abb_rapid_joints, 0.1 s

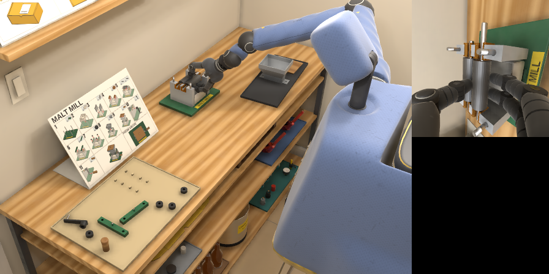R joints 103 72 -121 106 -29 -26 -66, 880 -549 109, 73 -3 -68, -68 2 -74, 27, tips 0 -25 175, 15 25 178, -15 25 178. Torso joints 667. Base. Camera -147 1031 1297, 41 -67 -63, -85 -53 1
MoveAbsJ [103.0,72.0,-120.5,105.9,-29.4,-26.1,-66.0], vmax, fine, tool0;
g_MoveTo 26.9;
Set_thumb [0.0,-24.7,175.3];
Set_index [15.2,24.7,177.7];
Set_middle [-15.2,24.8,177.7];
Set_torso [666.6];
Set_base [0.0,0.0,0.0];

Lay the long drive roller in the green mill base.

MoveAbsJ [103.0,72.0,-120.5,105.9,-29.5,-26.2,-66.0], vmax, fine, tool0;
g_MoveTo 31.1;
Set_thumb [0.0,-25.9,175.1];
Set_index [15.2,27.7,177.7];
Set_middle [-15.2,27.8,177.7];
